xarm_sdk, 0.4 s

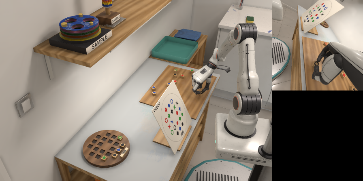R 278 -382 817, 0 0 -100, 78 63 0, 8, tips 24 43 155, 26 84 157, 9 62 97, -15 58 86, -31 57 78. Base. Camera 368 1173 1971, 18 -78 -60, -98 -22 -2
arm.set_servo_cartesian([278.2, -382.0, 816.7, 180.0, 0.2, 128.9])
arm.set_gripper_position(52)
arm.move_thumb(24.4, 43.4, 154.8)
arm.move_index(25.8, 84.4, 157.1)
arm.move_middle(9.3, 61.8, 97.2)
arm.move_ring(-14.5, 58.2, 86.2)
arm.move_little(-30.9, 57.1, 78.4)
base.move(0.0, 0.0, 0.0)

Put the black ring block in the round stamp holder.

arm.set_servo_cartesian([322.5, -355.1, 859.7, 180.9, -0.3, 131.2])
arm.set_gripper_position(0)
arm.move_thumb(25.2, 47.0, 153.5)
arm.move_index(26.2, 81.5, 155.9)
arm.move_middle(9.3, 61.8, 97.1)
arm.move_ring(-14.8, 58.5, 85.8)
arm.move_little(-30.4, 57.1, 78.3)
base.move(0.0, 0.1, 0.0)
